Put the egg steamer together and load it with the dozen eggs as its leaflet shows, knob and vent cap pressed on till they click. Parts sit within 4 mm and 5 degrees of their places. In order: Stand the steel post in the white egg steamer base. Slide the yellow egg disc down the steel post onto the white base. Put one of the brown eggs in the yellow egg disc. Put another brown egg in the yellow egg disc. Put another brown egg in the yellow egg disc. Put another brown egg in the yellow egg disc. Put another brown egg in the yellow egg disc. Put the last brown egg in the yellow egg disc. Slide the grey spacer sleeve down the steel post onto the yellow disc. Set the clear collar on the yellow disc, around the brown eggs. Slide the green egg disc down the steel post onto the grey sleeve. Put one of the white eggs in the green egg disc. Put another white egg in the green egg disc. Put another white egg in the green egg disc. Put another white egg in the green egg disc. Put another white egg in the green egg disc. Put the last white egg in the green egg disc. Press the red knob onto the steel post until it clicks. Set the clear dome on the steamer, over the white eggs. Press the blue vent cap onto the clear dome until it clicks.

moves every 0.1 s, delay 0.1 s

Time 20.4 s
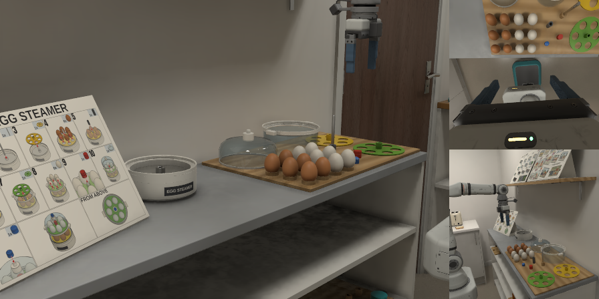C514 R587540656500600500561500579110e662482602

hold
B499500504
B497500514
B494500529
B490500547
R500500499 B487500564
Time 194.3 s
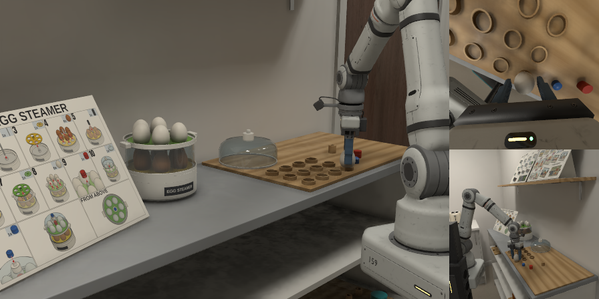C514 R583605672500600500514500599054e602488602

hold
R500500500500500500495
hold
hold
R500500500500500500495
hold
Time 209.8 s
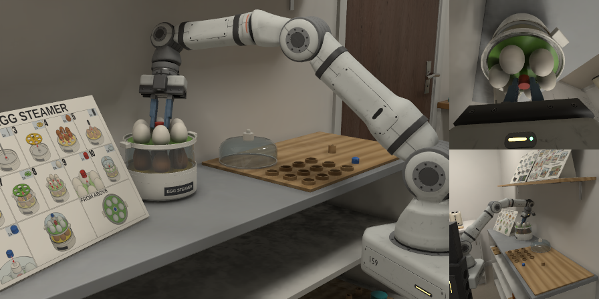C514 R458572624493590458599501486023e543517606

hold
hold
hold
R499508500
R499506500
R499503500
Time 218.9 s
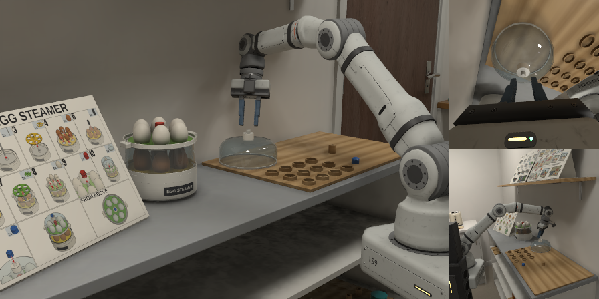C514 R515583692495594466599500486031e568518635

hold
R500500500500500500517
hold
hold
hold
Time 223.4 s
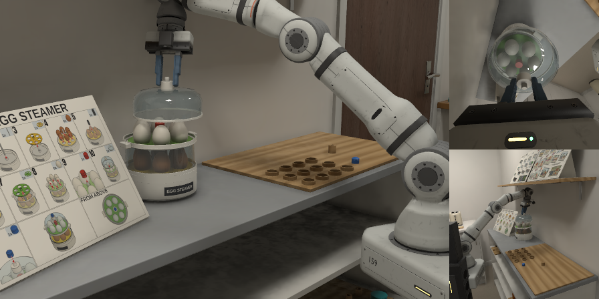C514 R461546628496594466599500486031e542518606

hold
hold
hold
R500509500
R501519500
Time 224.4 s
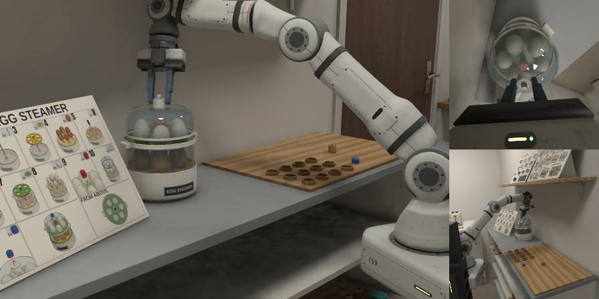C514 R458557625495594466599500486031e543516604

R500499500
hold
R500503500
R500507500
R500509500
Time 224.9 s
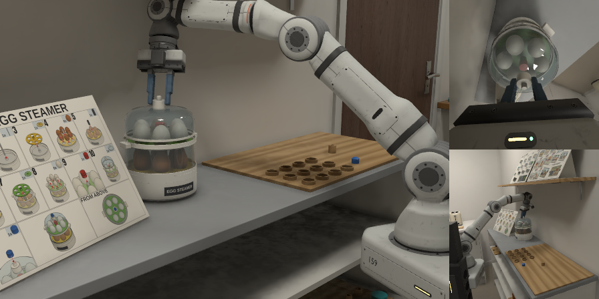C514 R458557625495594466599500486031e543516604

R500508500
R501504500
hold
hold
hold
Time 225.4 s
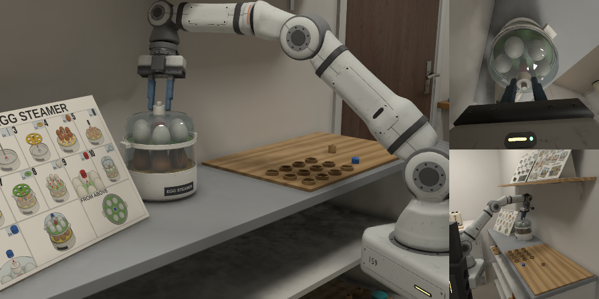C514 R458561625495594466599500486031e544515604

R500501500500500500511
hold
hold
hold
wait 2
R500493501
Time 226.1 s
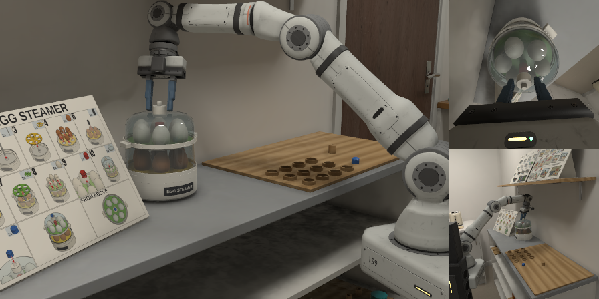C514 R458561625495594466599500486042e544515604

R501483501
R509480504
R522488510
R536499517
R545508522
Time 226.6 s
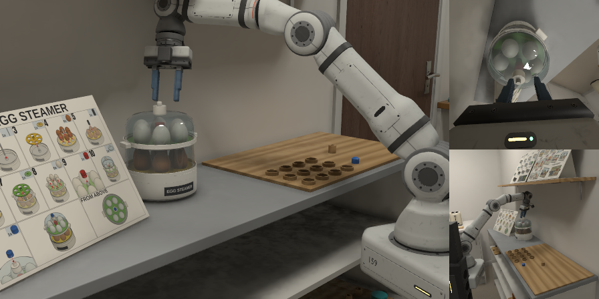C514 R464555627495594466599500486042e546513604

R548514523
R549516523
R549517523
R549518523
R549518523
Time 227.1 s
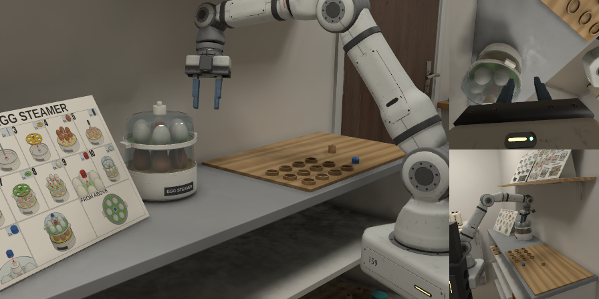C514 R489563640495594466599500486042e564500604

R549518523
R549518523
R549518523
R549518523
R549518523
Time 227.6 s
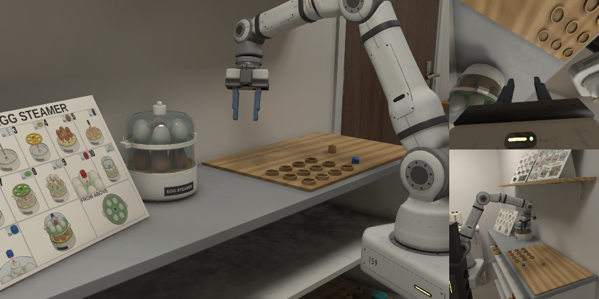C514 R514573652495594466599500486042e576495606

R549518523
R549519523
R549519523
R549518523
R549518523
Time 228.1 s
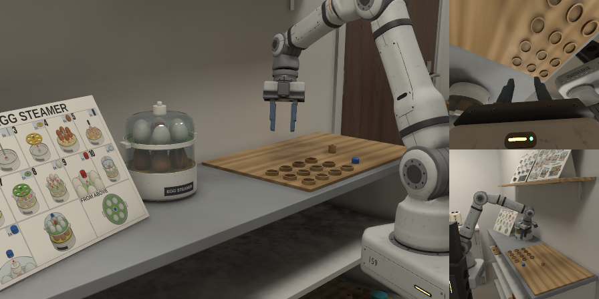C514 R539582664495594466599500486042e585494610

R549519522
R549519522
R549518523
R549518523
R549519523
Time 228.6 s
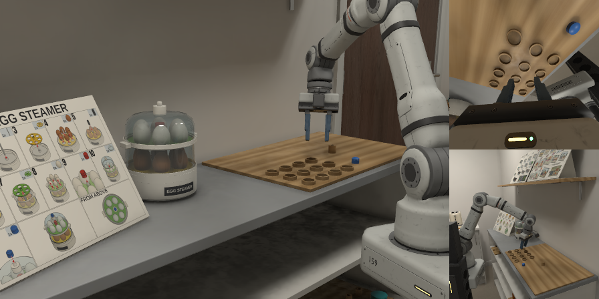C514 R565592676495594466599500486042e593496617

R548519523
R549519523
R544517520
R536514516
R523509510
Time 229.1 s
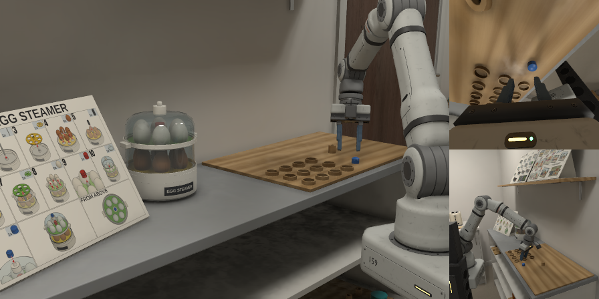C514 R589601688495594466599500486042e602501627

R510504505
hold
hold
hold
hold
R500506499500500500494
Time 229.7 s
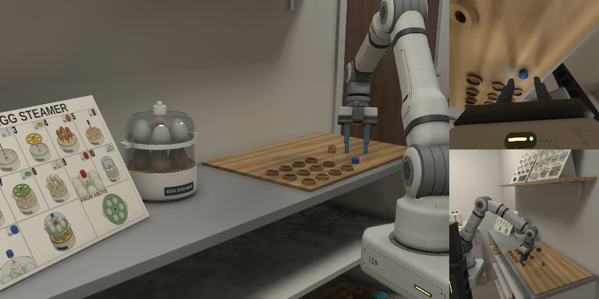C514 R593603690495594466599500486042e604502630

R499513499
R499516499
R499513499
R500507499
hold
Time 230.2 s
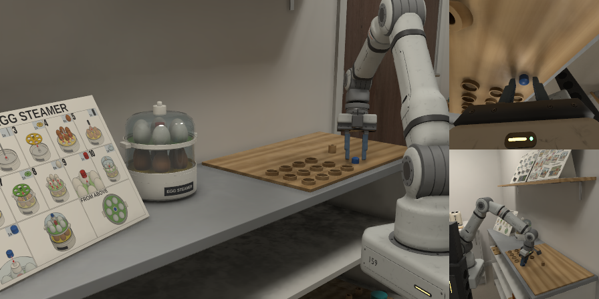C514 R592609689495594466599500486036e603504632

hold
hold
R500500500500500500464
hold
hold
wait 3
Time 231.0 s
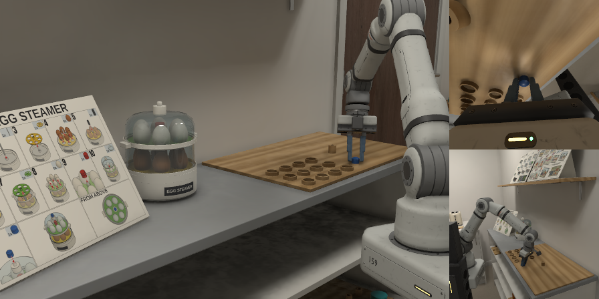C514 R592609689495594466599500486021e603504632

R498494499
R496483498
R487474494
R473471488
R460474482
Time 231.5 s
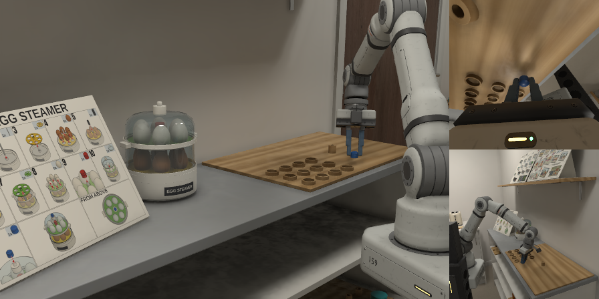C514 R590603688495594466599500486021e603502629

R454478479
R453480478
R452481478
R451481477
R452481477
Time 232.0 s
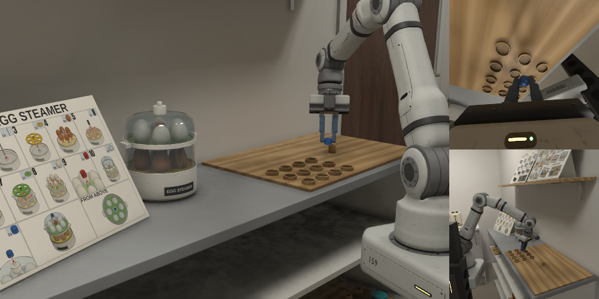C514 R568592678496594466599499486021e595496618

R452481478
R452481478
R452482478
R452482478
R452481478
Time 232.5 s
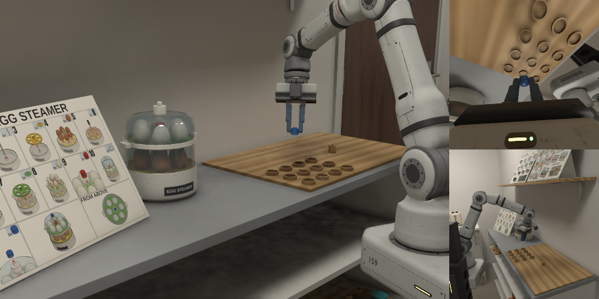C514 R543582666496594466599499486021e588494610

R452481478
R452482478
R452482478
R452482478
R452482477
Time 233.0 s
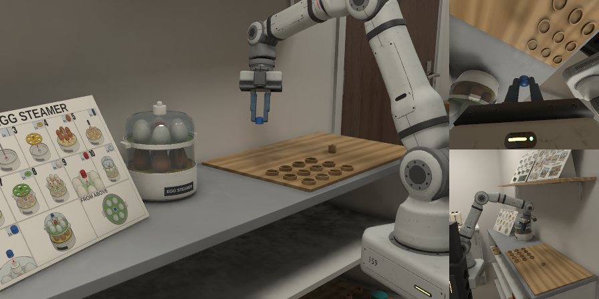C514 R518572654496594466599499486021e579494606

R452482478
R452482478
R452482478
R452482477
R452482477
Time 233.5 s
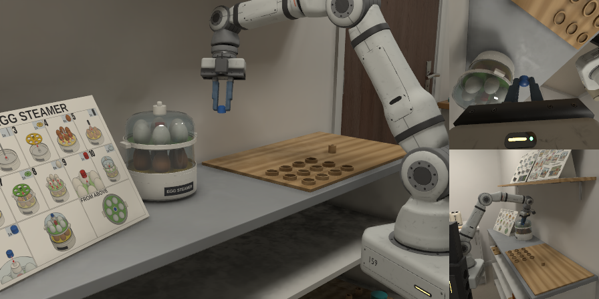C514 R494563642496594466599500486021e568498604

R452483478
R452483478
R452485477
R456488479
R464493483
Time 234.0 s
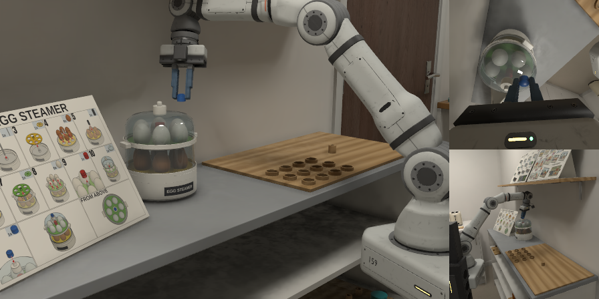C514 R469554630496594466599500486021e551509604

R477497490
R490498496
R498499499
hold
hold
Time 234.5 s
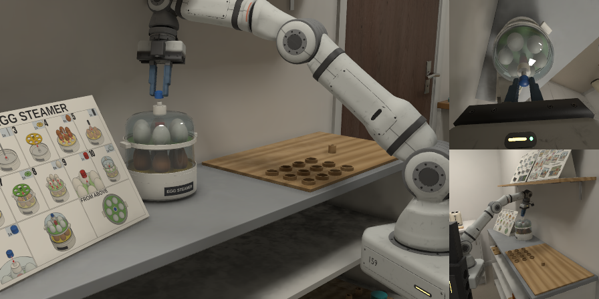C514 R458552625495594466599500486021e542517604

R500503500
R501506500
R501508500
R500507500
R500507500
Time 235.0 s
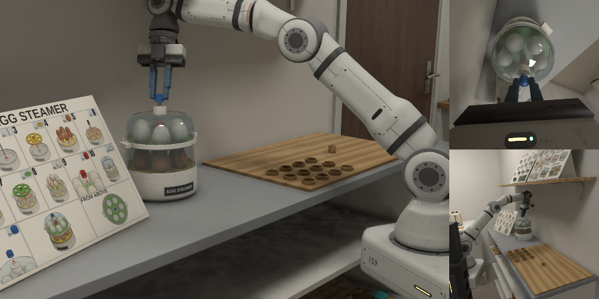C514 R458554625495594466599500486021e543516604

R500507500
hold
hold
hold
R500504500
R500506500
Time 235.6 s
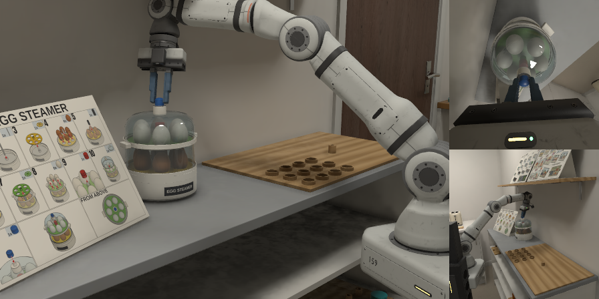C514 R458556625495594466599500486021e543516604

R500508500
R500510500
hold
hold
hold
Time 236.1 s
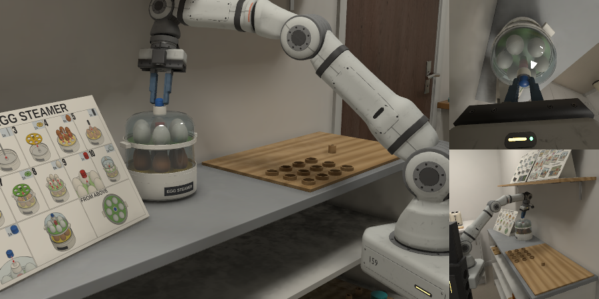C514 R458557625494594466599501486021e544515604

R500506500
R500504500
R500502500
R500501500
R500500500
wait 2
R500498500
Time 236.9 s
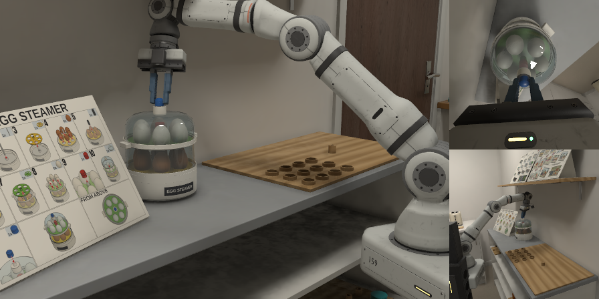C514 R458557625495594466599500486021e543516604

R500496500
R500496500
hold
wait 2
R501501500
R501504500
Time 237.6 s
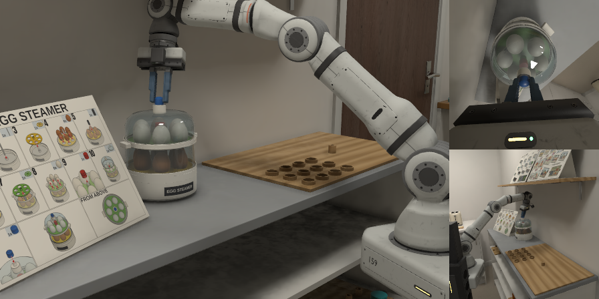C514 R458556625495594466599500486021e543516604

hold
R500501500
hold
hold
R500501500500500500529
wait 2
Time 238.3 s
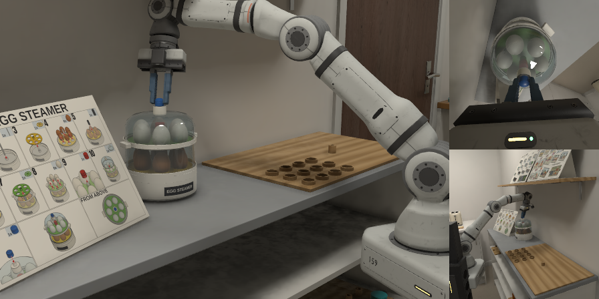C514 R458557625495594466599500486021e543516604

hold
hold
hold
hold
hold
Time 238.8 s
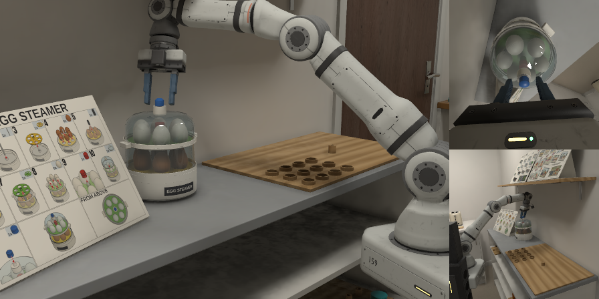C514 R458557625495594466599500486050e543516604

R500494500
R501485500
R507481496
R517483489
R527488482
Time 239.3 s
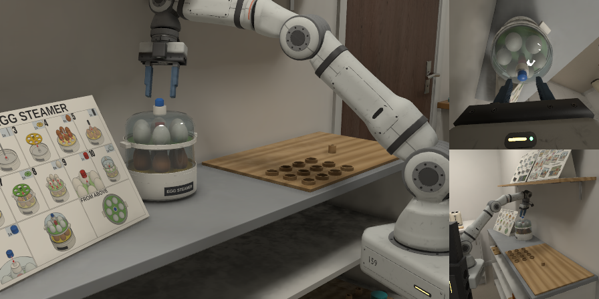C514 R460552624495594466599500486050e544515604

R536494477
R541499475
R542501474
R541502474
R541503474
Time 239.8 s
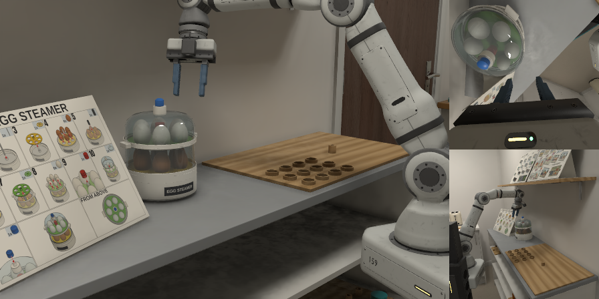C514 R479550612495594466599501486050e564497593

R537502477
R529501482
R518502489
R508501495
hold
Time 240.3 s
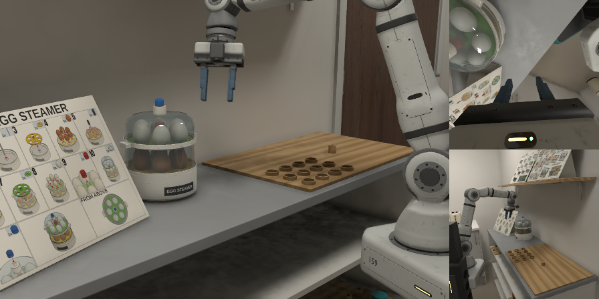C514 R494552603495594466599501486050e581488584

hold
hold
hold
hold
hold
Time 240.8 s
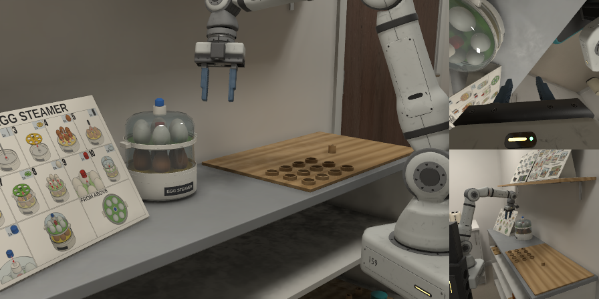C514 R495551602495594466599500486050e581488584

hold
hold
hold
hold
hold
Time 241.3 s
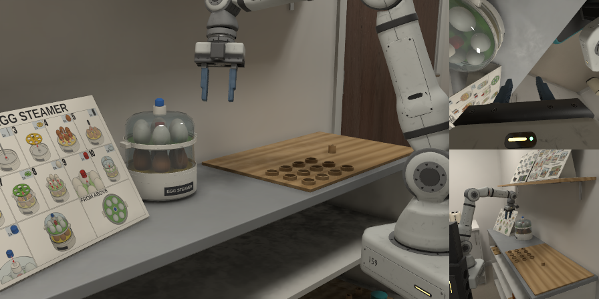C514 R495551603495594466599500486050e581488584

done
